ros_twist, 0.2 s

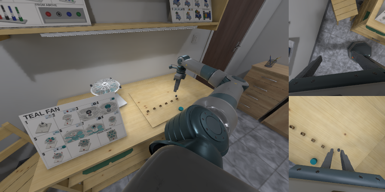R 260 -810 94, 0 1 -100, -1 -100 -1, 30. L 378 531 386, 0 0 -100, 0 -100 0, 128. Base. Head -56 40. Camera 99 -71 606, 43 -63 -64, -83 -56 0

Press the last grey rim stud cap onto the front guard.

right_twist: {linear: {x: -0.025, y: -0.021, z: -0.065}, angular: {x: -0.01, y: 0.00, z: -0.33}}
right_gripper: {position: 0.030}
left_twist: {linear: {x: 0.000, y: 0.000, z: 0.000}, angular: {x: 0.00, y: 0.00, z: 0.00}}
left_gripper: {position: 0.128}
cmd_vel: {linear: {x: 0.000, y: 0.000}, angular: {z: 0.00}}
head: {pan: 0.00, tilt: 0.00}
